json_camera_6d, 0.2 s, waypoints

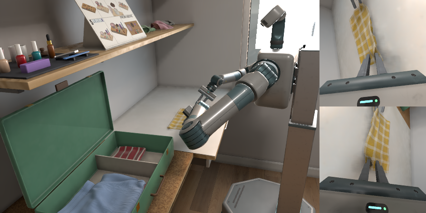R 259 18 1794, -60 80 0, -79 -60 7, 20. L 165 117 1568, -24 41 88, 69 71 -15, 19. Base. Camera 738, -7 -92 -38
{"right": {"position": [0.259, 0.018, 1.794], "rotation": [-0.055, -0.042, -0.998, -0.795, -0.603, 0.069], "gripper": 0.020}, "left": {"position": [0.165, 0.117, 1.568], "rotation": [0.688, -0.566, 0.453, 0.685, 0.713, -0.150], "gripper": 0.019}, "base": [0.000, 0.000, 0.000]}

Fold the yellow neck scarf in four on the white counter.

{"right": {"position": [0.277, -0.002, 1.798], "rotation": [-0.088, -0.029, -0.996, -0.812, -0.576, 0.089], "gripper": 0.026}, "left": {"position": [0.170, 0.109, 1.543], "rotation": [0.663, -0.573, 0.482, 0.712, 0.682, -0.168], "gripper": 0.026}, "base": [0.000, 0.000, 0.000]}
